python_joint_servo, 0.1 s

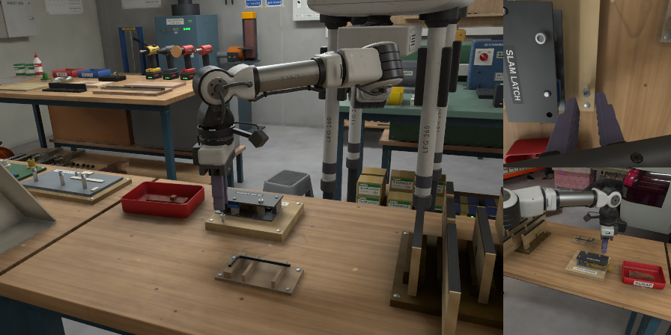R joints -24 108 101 68 69 87 -154, 859 -110 64, 0 0 -100, 93 38 0, 20. Torso joints 586. Base. Camera 1494 338 404, -81 -48 -33, -50 87 -4
arm.servo_j([-0.413, 1.888, 1.761, 1.181, 1.202, 1.522, -2.688])
arm.gripper.move(0.020)
torso.move(0.586)
base.move(0.000, 0.000, 0.000)

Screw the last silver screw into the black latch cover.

arm.servo_j([-0.415, 1.889, 1.765, 1.190, 1.208, 1.519, -2.693])
